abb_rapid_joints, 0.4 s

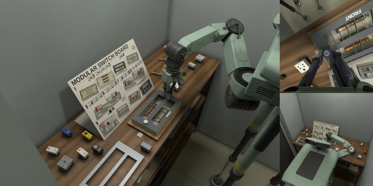R joints 65 109 -72 136 -64 89 -78, 531 46 866, 0 0 -100, 47 88 0, 17. Torso joints 561. Base. Camera 235 742 1566, 41 -60 -69, -82 -57 1
MoveAbsJ [64.7,108.6,-71.8,136.0,-64.4,88.8,-77.9], vmax, fine, tool0;
g_MoveTo 16.6;
Set_torso [561.0];
Set_base [0.0,0.0,0.0];

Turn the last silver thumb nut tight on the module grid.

MoveAbsJ [64.5,109.1,-71.9,135.8,-64.0,88.6,-27.3], vmax, fine, tool0;
g_MoveTo 11.0;
